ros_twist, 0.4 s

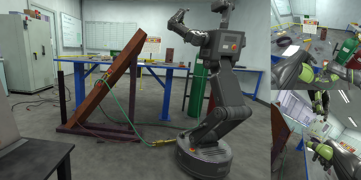R 630 -37 1217, 27 44 -86, 62 60 51, 0, tips 77 65 94, 20 37 113, 5 28 81, -7 25 76, -14 21 87. L 601 21 1364, 7 -61 -79, -99 -14 2, 20, tips 15 -22 124, 15 -71 126, 6 -43 74, -10 -40 66, -22 -39 60. Base. Camera -1052 1043 1102, 93 -27 -26, -27 -96 5

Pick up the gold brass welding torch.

right_twist: {linear: {x: 0.001, y: 0.001, z: -0.001}, angular: {x: 0.00, y: 0.00, z: 0.00}}
right_gripper: {position: 0.000}
right_thumb: {thumb_x: 0.000, thumb_y: 0.000, thumb_z: 0.000}
right_index: {index_x: 0.000, index_y: 0.000, index_z: 0.000}
right_middle: {middle_x: 0.000, middle_y: 0.000, middle_z: 0.000}
right_ring: {ring_x: 0.000, ring_y: 0.000, ring_z: 0.000}
right_little: {little_x: 0.000, little_y: 0.000, little_z: 0.000}
left_twist: {linear: {x: 0.002, y: 0.000, z: -0.001}, angular: {x: 0.00, y: 0.00, z: 0.00}}
left_gripper: {position: 0.020}
left_thumb: {thumb_x: 0.000, thumb_y: 0.000, thumb_z: 0.000}
left_index: {index_x: 0.000, index_y: 0.000, index_z: 0.000}
left_middle: {middle_x: 0.000, middle_y: 0.000, middle_z: 0.000}
left_ring: {ring_x: 0.000, ring_y: 0.000, ring_z: 0.000}
left_little: {little_x: 0.000, little_y: 0.000, little_z: 0.000}
cmd_vel: {linear: {x: 0.025, y: 0.068}, angular: {z: -0.246}}
